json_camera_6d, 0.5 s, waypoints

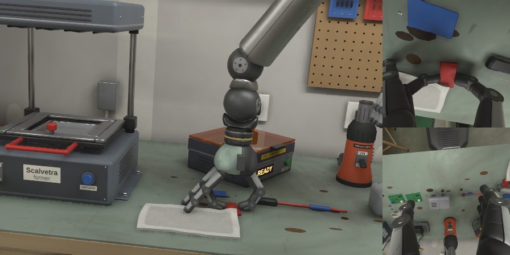R 426 -14 863, -7 97 24, -99 -9 7, 126, tips 0 -75 145, 23 74 147, 0 74 147, -23 74 147. L 86 178 998, -9 98 16, 99 7 13, 24, tips 0 24 129, 23 -97 134, 0 -18 130, -23 -97 134. Camera 407, 7 -97 -24
{"right": {"position": [0.426, -0.014, 0.863], "rotation": [-0.089, 0.231, -0.969, -0.994, -0.089, 0.070], "gripper": 0.126, "thumb": [0.000, -0.075, 0.145], "index": [0.023, 0.074, 0.147], "middle": [0.000, 0.074, 0.147], "ring": [-0.023, 0.074, 0.147]}, "left": {"position": [0.086, 0.178, 0.998], "rotation": [-0.115, -0.168, 0.979, 0.990, 0.065, 0.127], "gripper": 0.024, "thumb": [0.000, 0.024, 0.129], "index": [0.023, -0.097, 0.134], "middle": [0.000, -0.018, 0.130], "ring": [-0.023, -0.097, 0.134]}}

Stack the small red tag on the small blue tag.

{"right": {"position": [0.425, -0.014, 0.863], "rotation": [-0.089, 0.231, -0.969, -0.994, -0.089, 0.070], "gripper": 0.126, "thumb": [0.000, -0.075, 0.145], "index": [0.023, 0.074, 0.147], "middle": [0.000, 0.074, 0.147], "ring": [-0.023, 0.074, 0.147]}, "left": {"position": [0.087, 0.175, 1.000], "rotation": [-0.121, -0.169, 0.978, 0.990, 0.056, 0.132], "gripper": 0.009, "thumb": [0.000, 0.020, 0.128], "index": [0.023, -0.092, 0.139], "middle": [0.000, -0.012, 0.128], "ring": [-0.023, -0.091, 0.139]}}
